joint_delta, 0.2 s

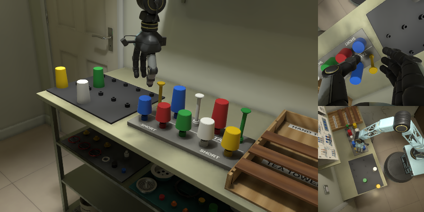R joints 27 34 6 105 0 41 -85, 669 -238 185, 3 5 -100, 46 89 6, 58, tips 0 -42 176, 30 39 178, 0 40 178, -30 39 178. Torso joints 609. Camera -3 -940 540, 65 61 -44, 70 -71 6

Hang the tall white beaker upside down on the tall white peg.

R467477504561501463537501t500500499i500500500m500501501r500500500
